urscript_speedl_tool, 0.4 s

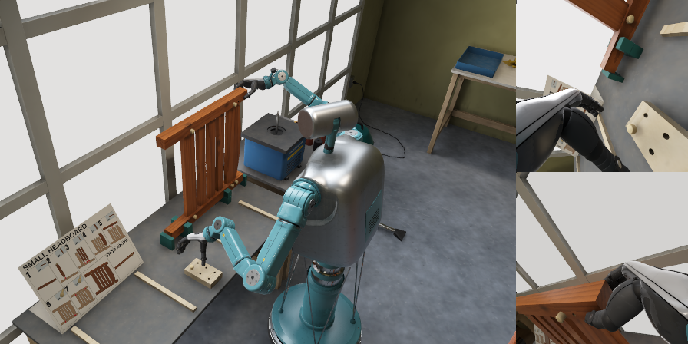R -28 932 1881, -50 34 -80, -85 0 53, 38, tips 16 18 124, 21 71 126, 5 71 125. L -196 1367 1264, -26 90 -34, 85 4 -53, 96, tips 15 17 121, 21 -98 126, 4 -99 125. Base. Camera 1474, 3 59 81, 100 -6 0

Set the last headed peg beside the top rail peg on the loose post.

speedl(in_tool([0.000, 0.000, 0.000, 0.00, 0.00, 0.00]), a=5) # right
rq_move(192) # right
set_thumb([0.000, 0.000, 0.000]) # right
set_index([0.000, 0.000, 0.000]) # right
set_middle([0.000, 0.000, 0.000]) # right
speedl(in_tool([0.010, 0.004, 0.015, -0.07, 0.68, 0.02]), a=5) # left
rq_move(75) # left
set_thumb([0.000, -0.029, 0.003]) # left
set_index([0.000, 0.040, -0.001]) # left
set_middle([0.000, 0.040, -0.001]) # left
set_base([0.000, 0.000, 0.000])
